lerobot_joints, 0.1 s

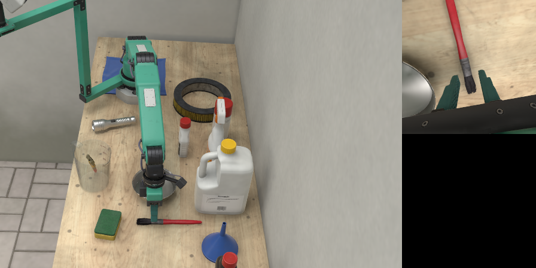R joints 37 61 50 58 95, 540 -413 45, 15 -12 -98, 73 -66 19, 35. Camera 1293 -1175 1362, -46 58 -67, 73 68 9
{"j1.pos": 37.4, "j2.pos": 61.1, "j3.pos": 50.4, "j4.pos": 57.6, "j5.pos": 94.9, "grip.pos": 32}

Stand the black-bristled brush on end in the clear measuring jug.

{"j1.pos": 37.5, "j2.pos": 62.7, "j3.pos": 50.4, "j4.pos": 56.0, "j5.pos": 95.3, "grip.pos": 32}
